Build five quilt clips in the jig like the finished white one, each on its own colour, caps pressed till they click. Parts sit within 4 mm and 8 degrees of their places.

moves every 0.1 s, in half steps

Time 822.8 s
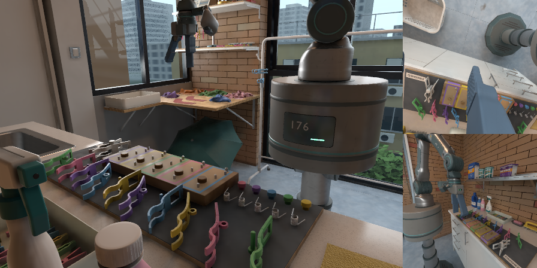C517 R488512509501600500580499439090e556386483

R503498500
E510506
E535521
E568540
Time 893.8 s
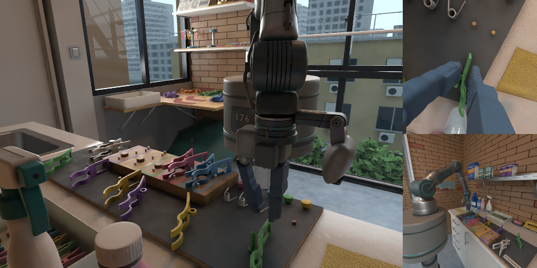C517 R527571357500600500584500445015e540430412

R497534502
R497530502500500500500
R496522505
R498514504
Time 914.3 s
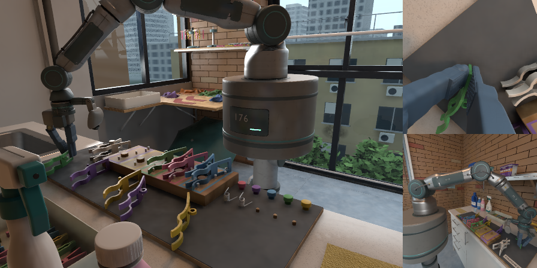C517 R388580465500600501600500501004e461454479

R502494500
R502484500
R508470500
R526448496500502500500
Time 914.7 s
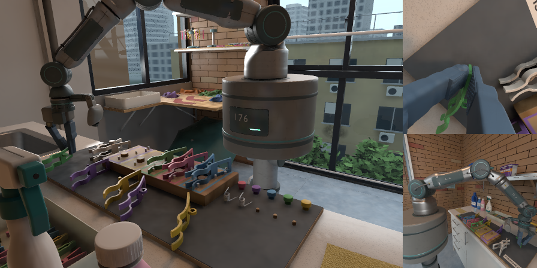C517 R389576465500600501600500500004e462451479

R548432492500504500500
R574432488500508500500
R592444486500512498500
R604458482500514498500
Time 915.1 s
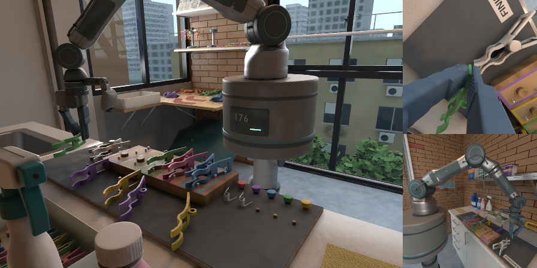C517 R405563462500600501600501493004e470432478

R607466481500514498500
R609472482500514498500
R611476481500514496500
R610482480499514496500
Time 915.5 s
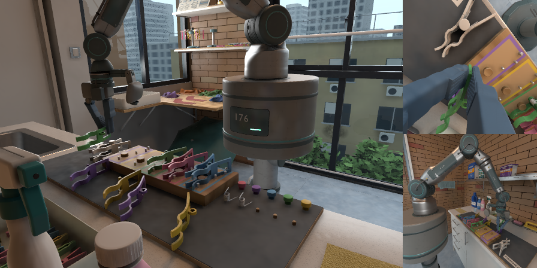C517 R428558458500600501599500483004e480417475

R610486481500514498500
R612488480500514498500
R612492480498514498500
R613496481497514497500
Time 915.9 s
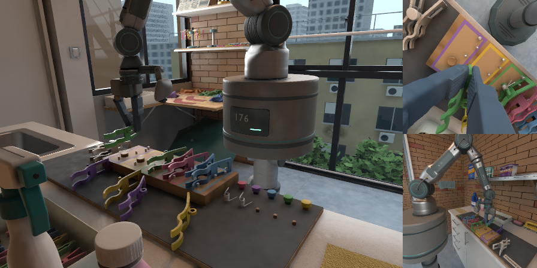C517 R451556454501600500596500473004e491407471

R611500481499514496500
R603506480499512498500
R593512482499510498500
R570514488
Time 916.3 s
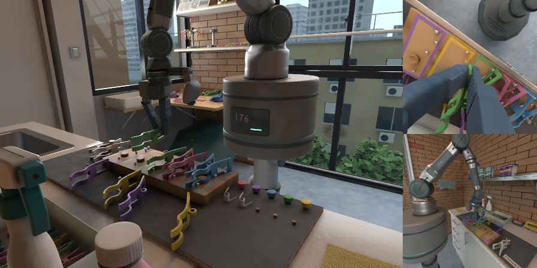C517 R471558450501600500593499465004e498403466

R545514494
R523512498
R510508498
R504504500
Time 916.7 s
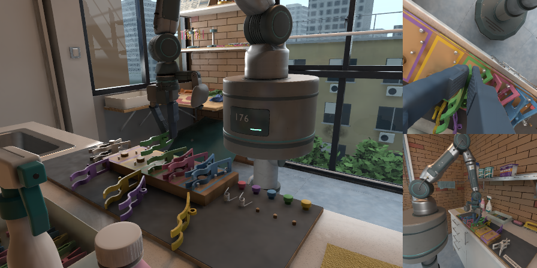C517 R475561449502600500593498465004e498404463

hold
R503498501
hold
hold
R502508499
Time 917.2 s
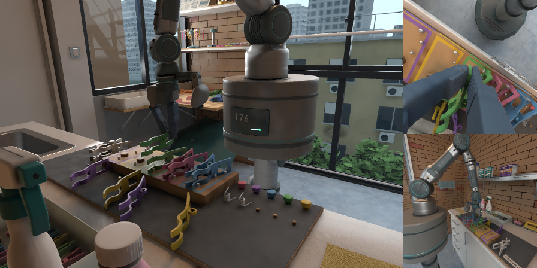C517 R475561449502600500593498465004e498405463

R502518499
R502526499
R503526501
R503528501
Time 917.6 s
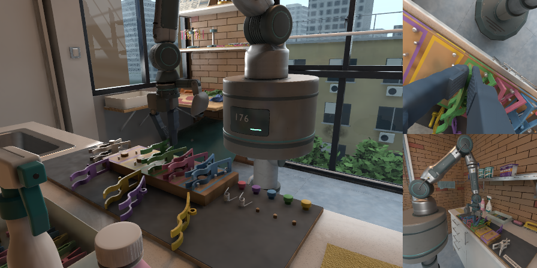C517 R475567449502600500594498465004e495409461

R503526501
R503522501
R503516501
R504510500
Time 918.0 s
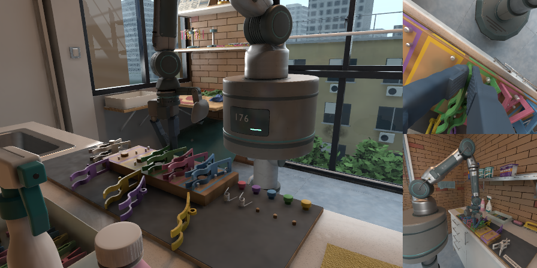C517 R475572449502600500594498465004e491413459

R504506500
hold
hold
hold
R502500499500500500510
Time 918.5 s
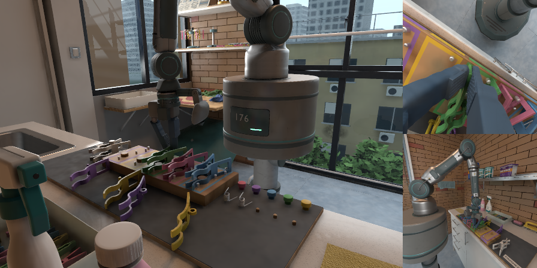C517 R476572449502600500594498465004e491414458

R502500499500500500509
hold
hold
R503498501
